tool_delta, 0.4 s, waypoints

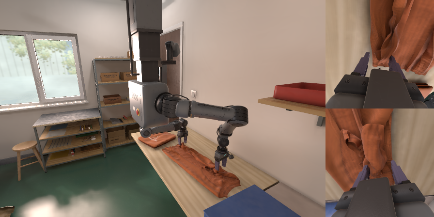R 409 730 994, 0 100 0, 85 0 53, 64. L 180 741 1385, -1 100 0, -84 -1 -54, 58. Base. Camera 1587, 0 27 96, 100 2 0

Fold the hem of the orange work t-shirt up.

R501500502500500500460 L500499502500500500460 B500500500
